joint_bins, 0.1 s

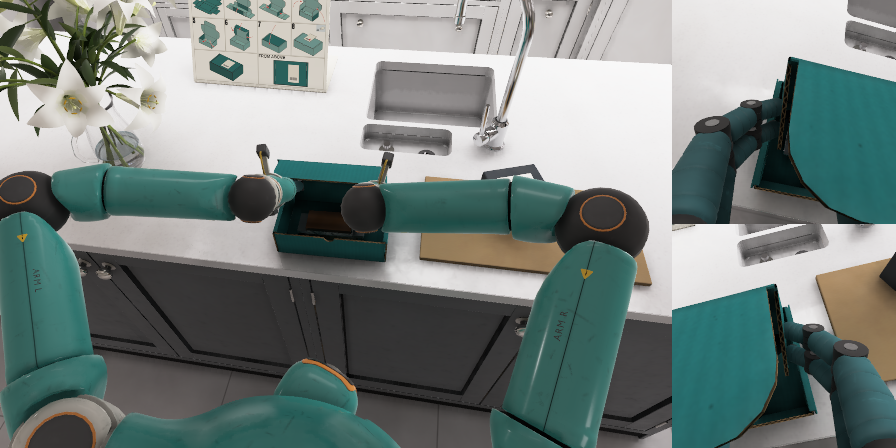R joints 114 48 -94 111 -123 76 18, 562 -73 151, 73 -7 -68, -17 -98 -8, 0, tips 0 -7 144, 12 6 146, -12 7 146. L joints 106 59 -87 116 -126 76 10, 560 129 151, 72 6 -69, 15 -99 8, 0, tips 0 5 144, 12 -7 145, -12 -9 146. Torso joints 478. Base. Camera -23 -97 824, 59 12 -80, 14 -99 -5

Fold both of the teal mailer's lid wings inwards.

122 125 120 140 99 138 142 0 128 128 128 128 128 128 128 128 128 120 127 121 140 97 135 140 0 128 128 128 128 128 128 128 128 128 128 128 128 128
